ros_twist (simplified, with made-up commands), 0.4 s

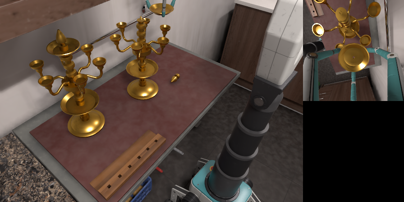R 532 -18 387, 0 -1 -100, 77 -64 1, 97, tips 0 -54 199, 48 27 199, -48 28 199. Base. Camera -116 705 791, 50 -51 -70, -71 -70 1

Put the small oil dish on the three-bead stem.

twist: {linear: {x: -0.017, y: 0.237, z: 0.071}, angular: {x: 0.00, y: 0.00, z: 0.19}}
gripper: {position: 0.082}
thumb: {thumb_x: 0.000, thumb_y: 0.000, thumb_z: 0.000}
index: {index_x: 0.000, index_y: 0.000, index_z: 0.000}
middle: {middle_x: 0.000, middle_y: 0.000, middle_z: 0.000}
cmd_vel: {linear: {x: 0.000, y: 0.000}, angular: {z: 0.000}}
